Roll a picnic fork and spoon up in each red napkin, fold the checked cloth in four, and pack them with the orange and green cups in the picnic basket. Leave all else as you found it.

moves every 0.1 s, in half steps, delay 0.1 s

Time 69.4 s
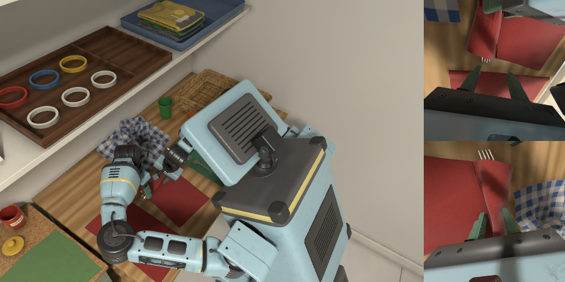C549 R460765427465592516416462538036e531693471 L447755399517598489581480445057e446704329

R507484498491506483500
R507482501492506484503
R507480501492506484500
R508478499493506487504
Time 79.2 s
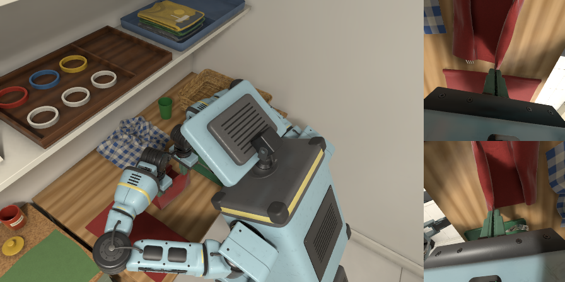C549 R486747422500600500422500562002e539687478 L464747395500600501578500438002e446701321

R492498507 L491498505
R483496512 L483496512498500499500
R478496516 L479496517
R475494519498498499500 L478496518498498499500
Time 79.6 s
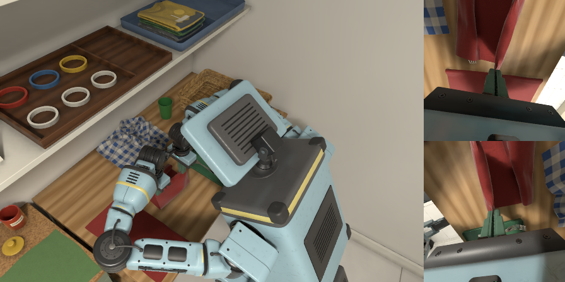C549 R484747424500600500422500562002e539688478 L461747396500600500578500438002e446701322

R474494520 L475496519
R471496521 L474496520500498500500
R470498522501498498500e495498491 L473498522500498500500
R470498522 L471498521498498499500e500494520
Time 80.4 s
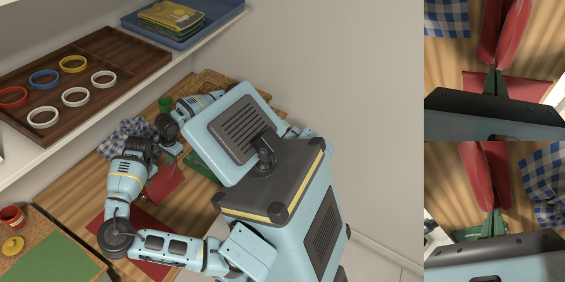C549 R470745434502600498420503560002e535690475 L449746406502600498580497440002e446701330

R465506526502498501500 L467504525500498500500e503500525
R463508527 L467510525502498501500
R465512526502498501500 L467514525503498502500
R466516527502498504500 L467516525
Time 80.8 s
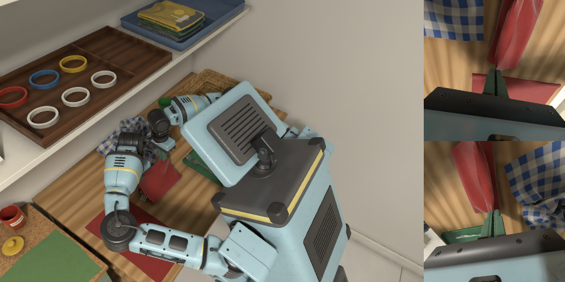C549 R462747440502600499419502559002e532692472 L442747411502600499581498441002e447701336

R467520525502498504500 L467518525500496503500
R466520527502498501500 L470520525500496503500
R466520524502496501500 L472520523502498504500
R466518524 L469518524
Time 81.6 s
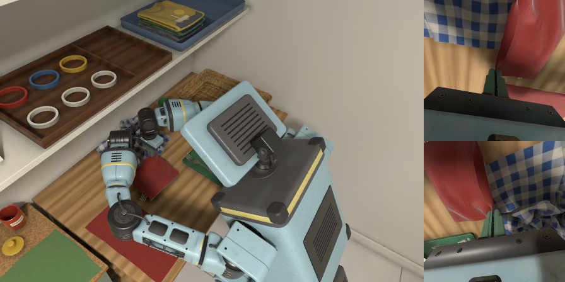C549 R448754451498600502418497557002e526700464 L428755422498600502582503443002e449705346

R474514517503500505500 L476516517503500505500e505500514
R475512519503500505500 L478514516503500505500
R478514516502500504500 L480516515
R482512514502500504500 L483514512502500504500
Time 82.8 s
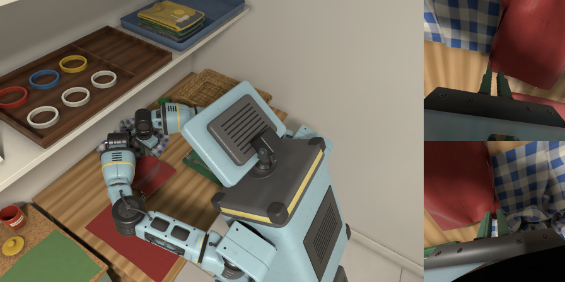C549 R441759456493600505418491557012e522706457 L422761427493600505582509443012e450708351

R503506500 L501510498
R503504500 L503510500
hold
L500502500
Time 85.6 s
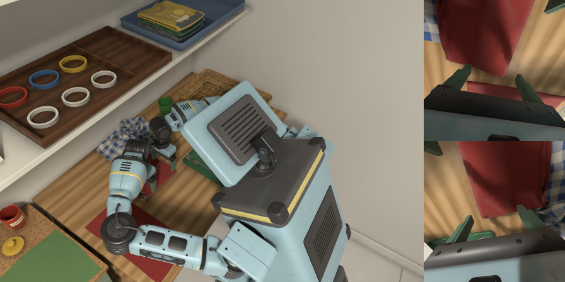C549 R463757440500600500417500556096e532697474 L446757412500600500583500444096e446705336

R503526500500500500495 L502528501
R503528500 L503528500
R503528500 L503530500501502498496
R504530501 L502530501
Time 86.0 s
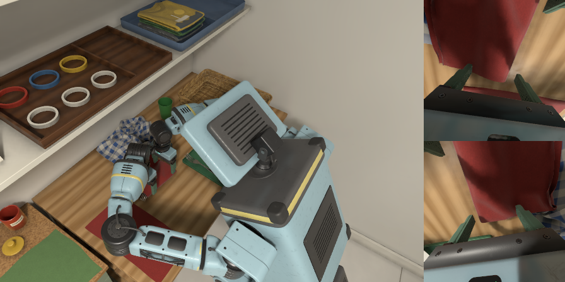C549 R464763440500600500418500557090e532700475 L446763412500600499583500443089e446708336

R503528500500500500497 L502526501
R503524500 L503524500
R503518500 L503520500
R502510501 L502512501
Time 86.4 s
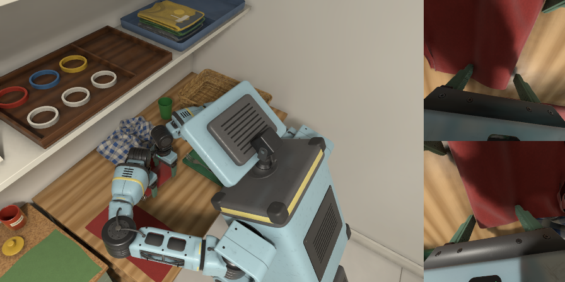C549 R464768440500600500417500556087e532703475 L447769412501600500582499443089e446711336

hold
R500500500 L500500500
hold
R500500500500500500497 L500500500500500500497
hold
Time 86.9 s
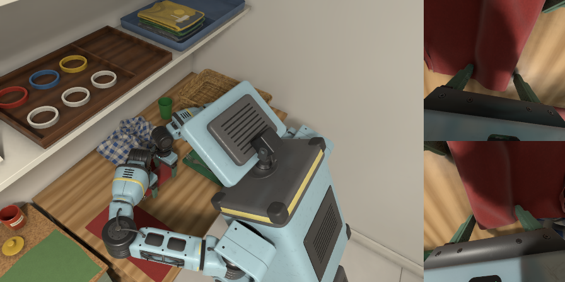C549 R464769440500600500417500556087e532704475 L447770413500600500582500443089e446712336

R500500500500500500497 L500500500500500500497
hold
R500500500500500500497 L500500500500500500497
hold
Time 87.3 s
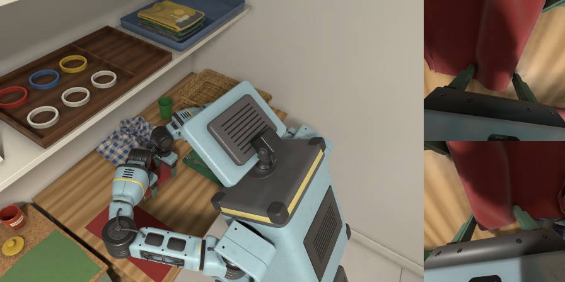C549 R464769440500600500417500556078e532704476 L447770413500600500582500443080e446712336

R500500500500500500497 L500500500500500500497
hold
R500498500500500500497 L501500498498500499497
hold
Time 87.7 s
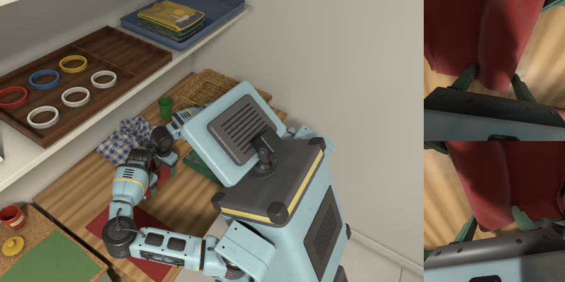C549 R464769440500600500417500556072e532704476 L447770413500600500582500443074e446712336

R500500500500500500497 L500500500500500500497
hold
hold
hold
R500500500500500500497 L500500500500500500497
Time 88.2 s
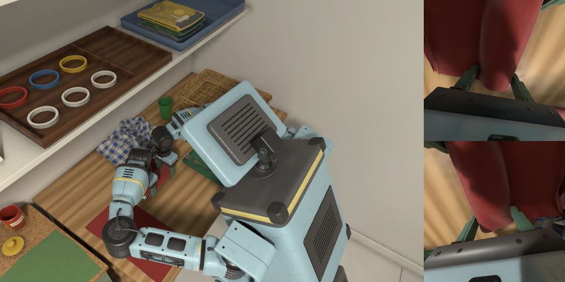C549 R464769440500600500417500556069e532704476 L447770412501600500582499443072e446712336

R501500498
R501500498500500500497 L500500500500500500497
hold
L500502500500500500497
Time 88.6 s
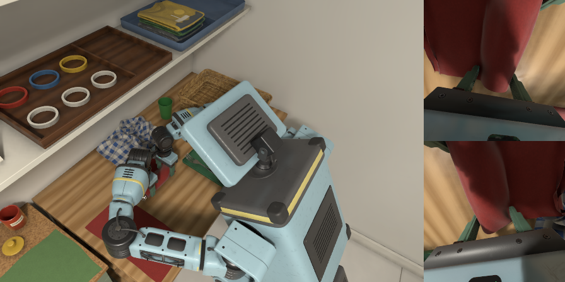C549 R465769440500600500417500556064e532704476 L447770412501600500582499443066e446712336

hold
R500500500500500500497 L500500500500500500497
hold
R500500500500500500497 L501500498500500500497
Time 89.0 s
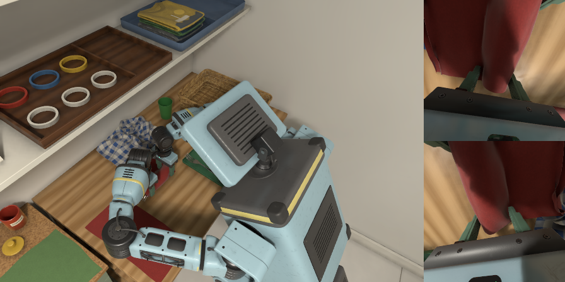C549 R465769440500600500417500556061e532704476 L447770412500600500582499443060e446712336

hold
R500500500500500500497 L500500500500500500497
hold
R500500500500500500497 L500500500500500500497
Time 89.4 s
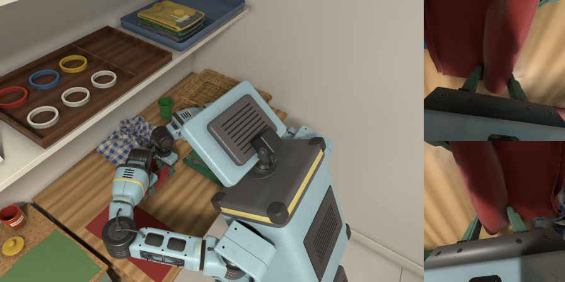C549 R465769440500600500417500556055e532704476 L447770412500600500582500443054e446712336

hold
R501500498500500500497 L500502500500500500497
hold
R500500500500500500497
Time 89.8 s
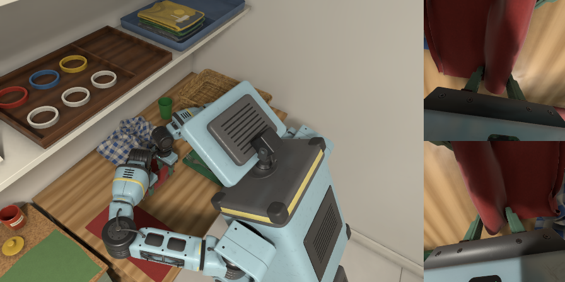C549 R465769440500600500417500556049e532704476 L447770412500600500582500443048e446712336

hold
R500500500500500500497 L500500500500500500497
hold
R500500500500500500497 L500500500500500500497
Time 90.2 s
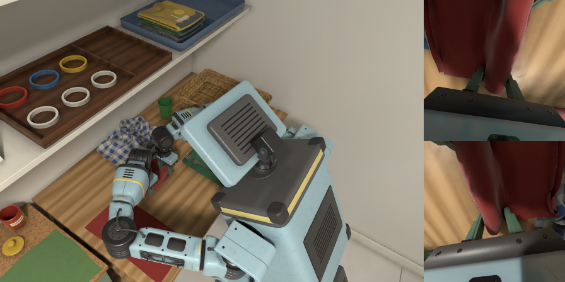C549 R465769440500600500417500556043e532704476 L447770412500600500582500443045e446712336

hold
L500500500500500500497
hold
R500500500500500500497 L500502500500500500497
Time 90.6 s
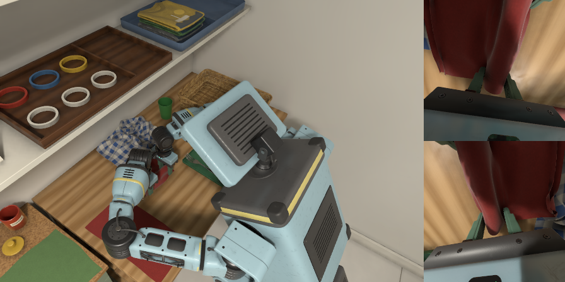C549 R465769440500600500417500556040e532704476 L447770412500600500582500443039e446712336

hold
R500500500500500500497 L501500498498498499497
hold
R502500501500500500497 L500502500500500500497
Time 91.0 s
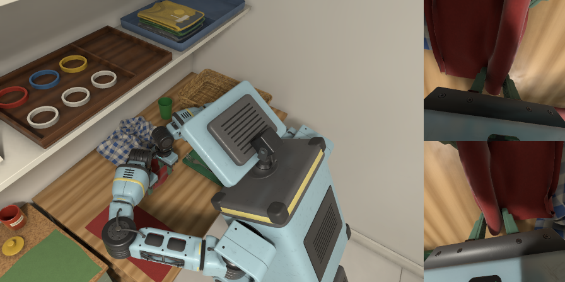C549 R465769440500600500417500556034e532704476 L447770412500600500583500444034e446712336

hold
hold
R500502500500500500497 L500500500500500500497
hold
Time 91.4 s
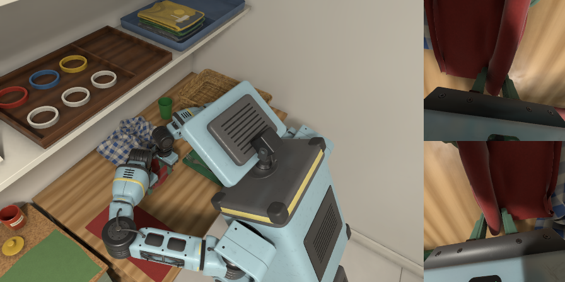C549 R465769440500600500417500556031e532704476 L447770412500600500583500444031e446712336

R500500500500500500497e501490498 L500500500500500500497
Re501490498
R500500500500500500497 L500502500500500500497
R501504498
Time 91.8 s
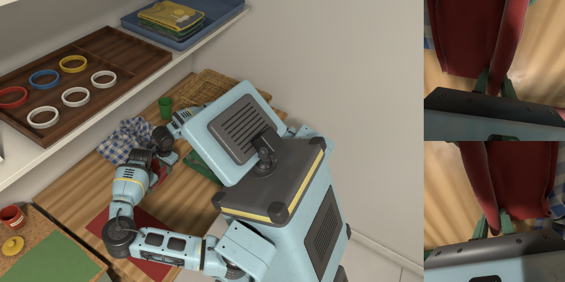C549 R465769440500600500417500556025e532703476 L447769412500600500583500444026e446712336

R500502500500500500497 L500500500500500500497
hold
R500500500500500500497 L501502498500500500497
hold
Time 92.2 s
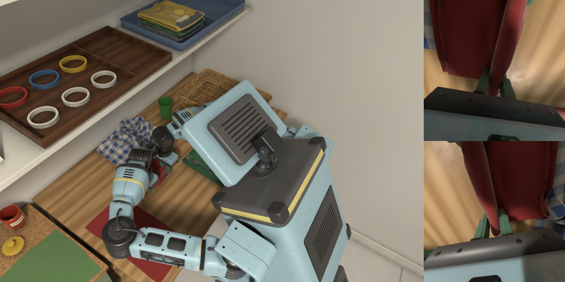C549 R465769440500600500417500556020e532703476 L447770412500600500583500444022e446712336

R500502500500500500497 L500502500500500500497
hold
R502502501500500500497
hold
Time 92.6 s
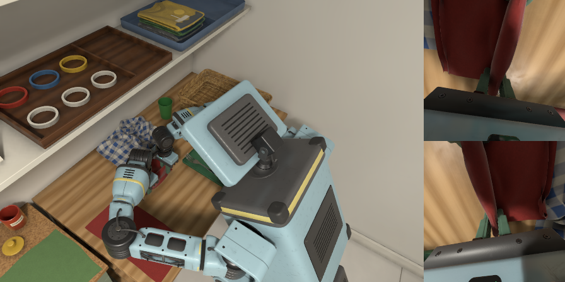C549 R465769440500600499417500556015e532703476 L447770412500600500583500444021e446712336

R500502500500502500497
hold
R499502502501500498497
hold
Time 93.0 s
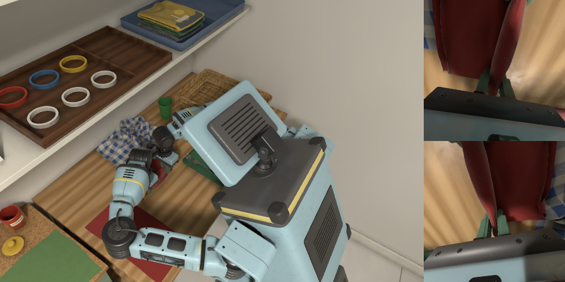C549 R465769440500600499418500557013e533703476 L447770412500600500583500444021e446712336

hold
R500502500 L501500498
hold
hold
L500502500
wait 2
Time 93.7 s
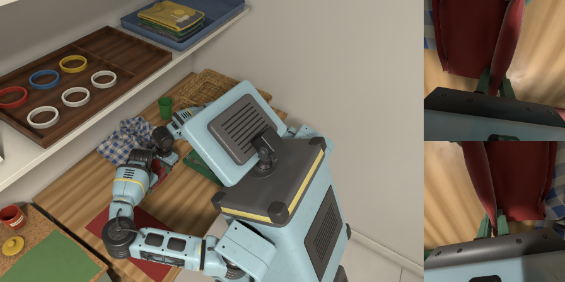C549 R465769440500600500417500556013e532703475 L447770412500600500583500444021e446712336

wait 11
R502490501 L500488500
R502478501 L500476500
R500468503500502503497 L502466501
R502466501 L501464498
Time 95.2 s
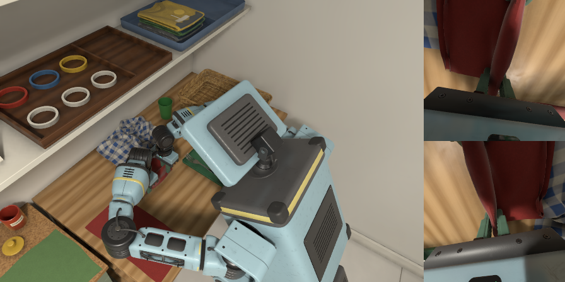C549 R465766440500600500417500556012e533702476 L447767412500600500583500444021e446711336

R503464500500502500500 L502462497
R504464498 L504462498
R508462496 L507462495e501474496
R515460491e509472502 L513460490
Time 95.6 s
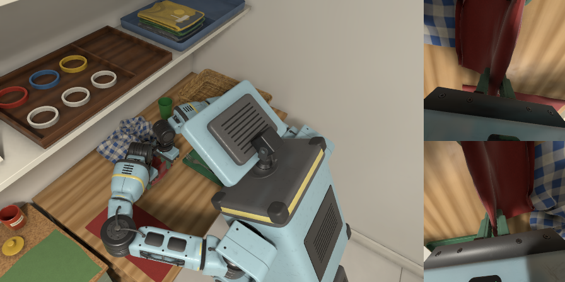C549 R466759439499600500417500556012e534698476 L448759412500600500583500444021e446707335

R521460486 L522458484
R528460481500502500497 L529458479
R533464477 L534464476
R536470477 L538472474
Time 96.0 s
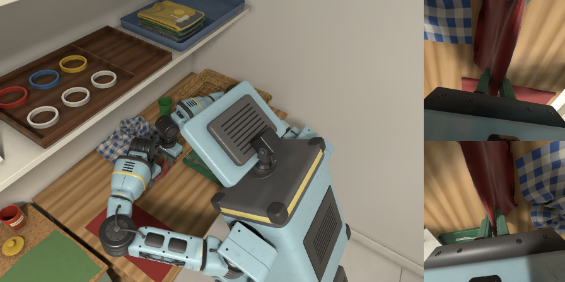C549 R471750436499600500418500557010e536692478 L452750409499600500583501444021e446702333

R537478476 L538478474
R537486476501502498497 L538486474
R539490472501500498507e510480503 L539490472e500488480
R541490471500500500507 L541490471
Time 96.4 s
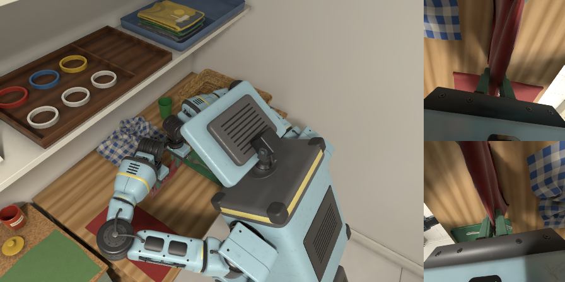C549 R479745431500600500418500557007e539689479 L461745403499600500583501444021e446700329

R543492470 L542492469500502497497
R543494470 L543494470
R542496472 L543494470498500499500
R542496472e509486502 L542494469
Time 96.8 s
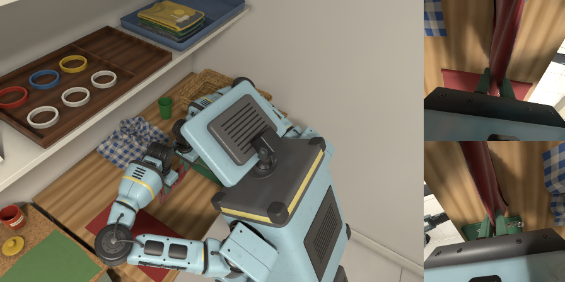C549 R488743424499600500418500557008e541685480 L470744397500600500582500443020e446699325

R541496474e507484498 L539496472
R538500474 L538498474
R536502477500500497500 L535502474500500497500e503490490
R533506477498500496500 L534506476498500496500e500494487
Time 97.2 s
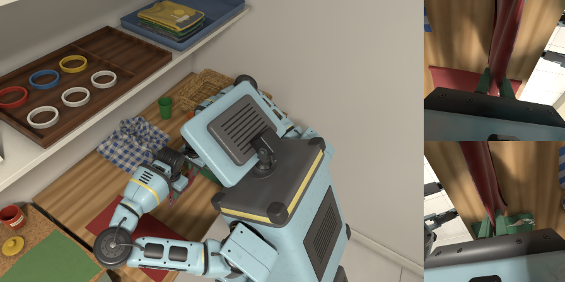C549 R497743418499600500418500557008e543683480 L479743391500600500583500444020e446698322

R532508479 L530508478
R530512481500500497500 L528510481498502496500
R526512483500500497500 L525508481
R521510486 L521508483
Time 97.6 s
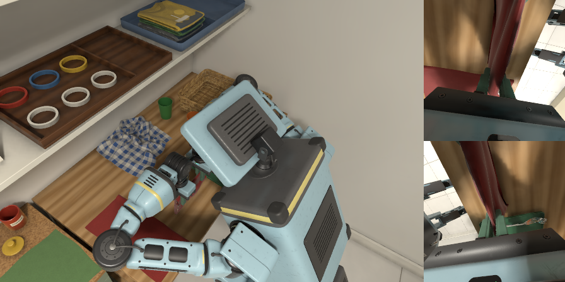C549 R504744414501600499418502557008e542682480 L486745386502600499583497444020e446697321

R513506493498500499500 L513504490498500499500
hold
L500500500498500499497
hold
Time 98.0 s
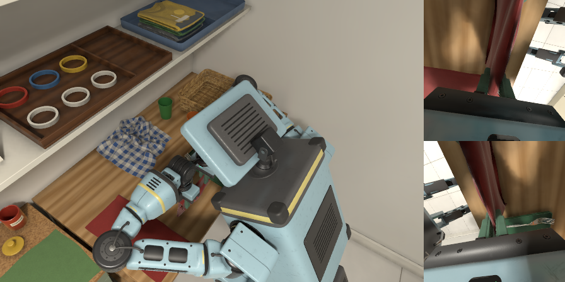C549 R507746411502600498418503557008e542683480 L489746384503600498582496444020e446698320

hold
hold
hold
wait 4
R498506499 L497508500
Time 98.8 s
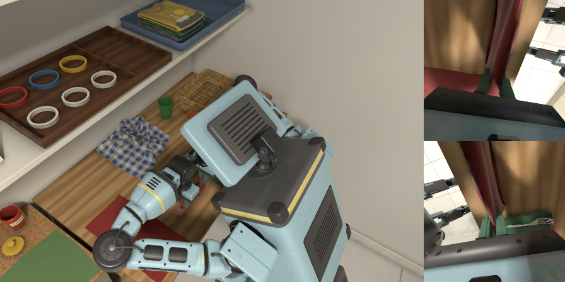C549 R507746412502600498418503557008e542683480 L489746384503600497583496444020e446698321

R497514500 L496516502
R496518502500498500500 L496518502502502501500
R495518503 L495516503
R492516504 L492516507502500501500
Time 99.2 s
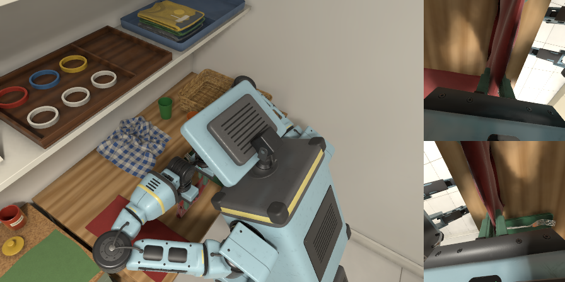C549 R506748412502600498418503557008e541684480 L488749384503600498582496443020e446700321

R488514509 L488516509
R484514510502500501500 L484514510502500501500
R482514514 L479514514
R478514516502500501500e500504503 L478512516502500501500
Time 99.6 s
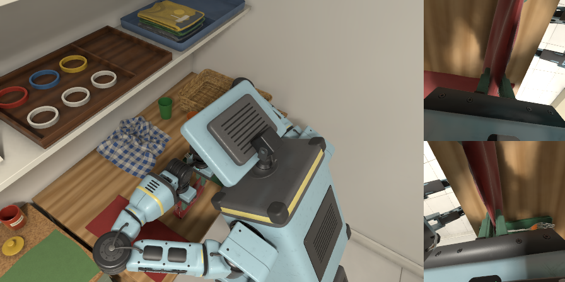C549 R504752413502600498418503557008e541687480 L485753386502600498582497443020e446702321

R475514519e498504499 L476512517503500502500
R474514517502500504500 L475514519e501502506
R474516517502500504500 L474516517503500502500
R475516516503500505500 L475516516505500507500
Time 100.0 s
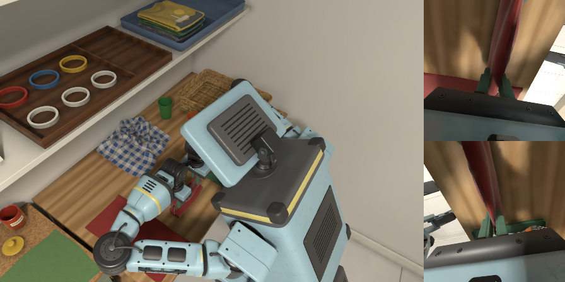C549 R498755417501600500418501557008e540688481 L480756390501600500582499443020e446703321

R474518517507500511500 L475518516507500511500
R475522519509500515500 L475520519509500512500
R476522517509500515500 L475520519510500513500
R479520514510500513500 L479520514510500516500
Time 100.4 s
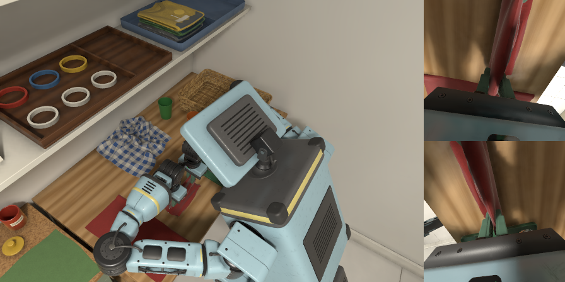C549 R493759421494600504418493556008e540690481 L474760393494600504582507443020e445705322

R484518510512500514500 L485518509510500516500
R491516505510500516500 L489514507512500514500
R493514505510500516500e498488493 L493512505512500514500
R495510503509500515500 L495512503509500515500
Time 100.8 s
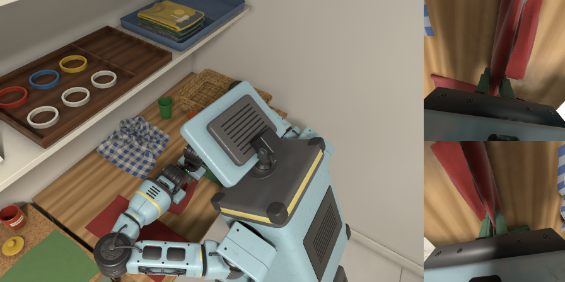C549 R489763423483598512419479555008e539690480 L471764396483598512581521445020e445707321

R495508503509500515500 L495510503509502515500
R495508503509500512500 L498508503509502512500
R496506502509500512500 L498506503509500512500
R496506502507500511500 L499506502507500511500
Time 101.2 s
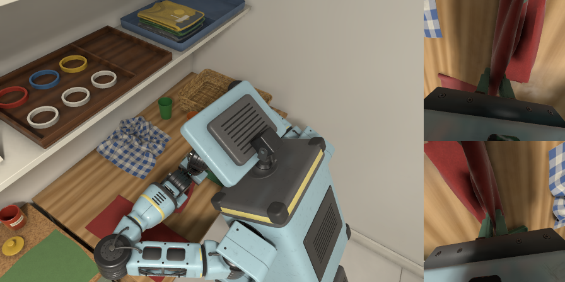C549 R488765424473594519422467553008e538688478 L470766397473594519578533446020e445709321

R496506502505500509500 L499504502505500509500
R499504502503500505500
hold
L500500500500502500500
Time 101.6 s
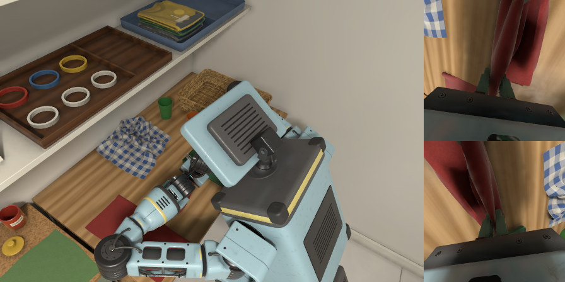C549 R488766424467592523424460551008e537688476 L469767397467591523575541449020e445710321

hold
hold
hold
R499502502500502500510
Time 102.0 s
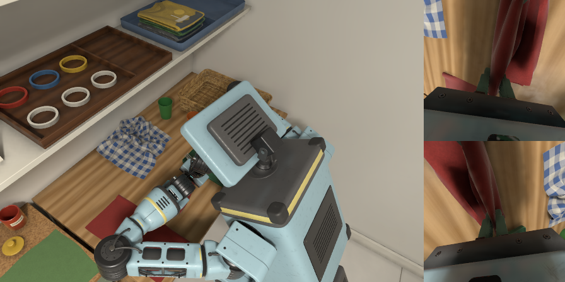C549 R488766424467592523424460551008e537688476 L469767397467591524575541448020e445710321

hold
R500500500
R501498498499500502497 L501500498
R501498498499500502506 L501500498499500502504
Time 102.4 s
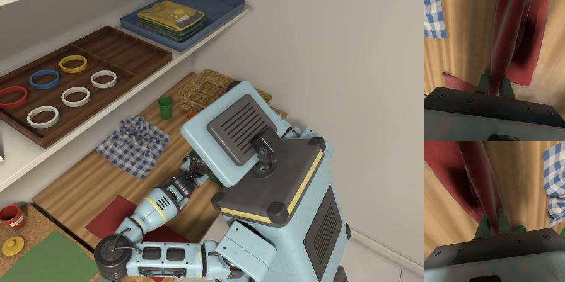C549 R487766425467592523425460552016e537688476 L469767397467591524575541448020e445710321

R501498498 L501500498
R501498498500500500514 L503498500500500500508
R504498498 L504498498
R504498498500500500508 L504498495500500500508
